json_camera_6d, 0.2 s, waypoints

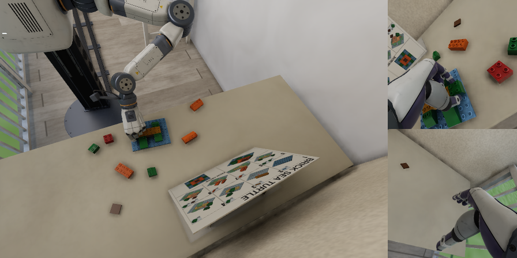R -556 21 480, -11 46 88, 28 86 -42, 96, tips 15 -12 123, 21 106 124, 4 106 125, -13 107 122, -28 104 102. L -250 24 764, -11 47 88, -29 -86 42, 16, tips 15 -25 124, 15 -65 125, 7 -45 62, -10 -42 56, -22 -42 51. Base. Camera 738, 11 -46 -88
{"right": {"position": [-0.556, 0.021, 0.480], "rotation": [0.953, -0.202, 0.225, 0.281, 0.863, -0.419], "gripper": 0.096, "thumb": [0.015, -0.012, 0.123], "index": [0.021, 0.106, 0.124], "middle": [0.004, 0.106, 0.125], "ring": [-0.013, 0.107, 0.122], "little": [-0.028, 0.104, 0.102]}, "left": {"position": [-0.250, 0.024, 0.764], "rotation": [-0.950, 0.213, -0.229, -0.294, -0.858, 0.421], "gripper": 0.016, "thumb": [0.015, -0.025, 0.124], "index": [0.015, -0.065, 0.125], "middle": [0.007, -0.045, 0.062], "ring": [-0.010, -0.042, 0.056], "little": [-0.022, -0.042, 0.051]}, "base": [0.000, 0.000, 0.000]}

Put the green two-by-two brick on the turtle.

{"right": {"position": [-0.556, 0.022, 0.480], "rotation": [0.953, -0.201, 0.225, 0.281, 0.864, -0.418], "gripper": 0.096, "thumb": [0.015, -0.012, 0.123], "index": [0.021, 0.106, 0.124], "middle": [0.004, 0.106, 0.125], "ring": [-0.013, 0.107, 0.122], "little": [-0.028, 0.104, 0.102]}, "left": {"position": [-0.250, 0.024, 0.763], "rotation": [-0.945, 0.227, -0.236, -0.309, -0.858, 0.409], "gripper": 0.001, "thumb": [0.015, -0.027, 0.124], "index": [0.016, -0.064, 0.124], "middle": [0.007, -0.045, 0.063], "ring": [-0.010, -0.042, 0.056], "little": [-0.022, -0.042, 0.051]}, "base": [0.000, 0.000, 0.000]}
